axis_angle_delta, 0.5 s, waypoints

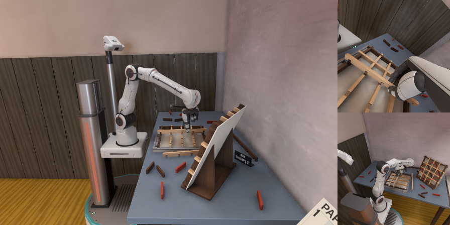R 499 -99 77, 2 7 -100, 1 100 7, 4, tips 22 53 177, 33 79 178, 8 79 178, -14 61 80, -31 59 72. Base. Camera 428 -1278 554, -4 96 -29, 100 3 -3

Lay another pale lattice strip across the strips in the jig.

position: -0.1 0.0 -1.4; rotation: 0.09 0.34 0.94 2.6; gripper: 0.0; thumb: 0.3 2.7 -1.0; index: -0.3 -1.4 -0.5; middle: -0.1 -1.2 -0.6; ring: 0.0 0.0 0.0; little: 0.1 -0.1 0.0
base: 0.0 0.0 0.0
